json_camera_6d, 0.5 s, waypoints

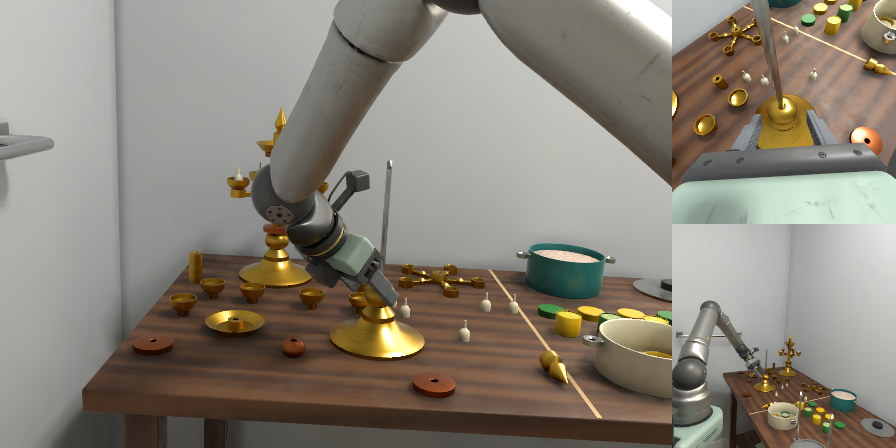R 50 93 901, 51 58 63, 66 21 -72, 64. Base. Camera 376, 5 -97 -23
{"arm": {"position": [0.050, 0.093, 0.901], "rotation": [0.551, -0.785, 0.283, 0.663, 0.205, -0.720], "gripper": 0.064}, "base": [0.000, 0.000, 0.000]}

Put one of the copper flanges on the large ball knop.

{"arm": {"position": [0.080, 0.104, 0.812], "rotation": [0.524, -0.793, 0.309, 0.703, 0.199, -0.683], "gripper": 0.072}, "base": [0.000, 0.000, 0.000]}
